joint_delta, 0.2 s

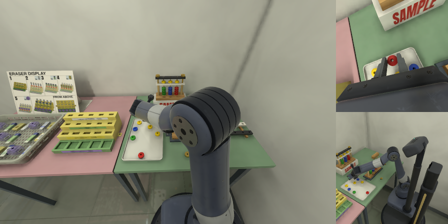R joints -37 27 87 -41 43 69, 548 244 63, 64 -8 -77, -13 -99 0, 29. Torso joints 304. Base. Camera 26 152 539, 76 -3 -65, -3 -100 0

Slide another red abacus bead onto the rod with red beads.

R544442519543506419495 B500500500
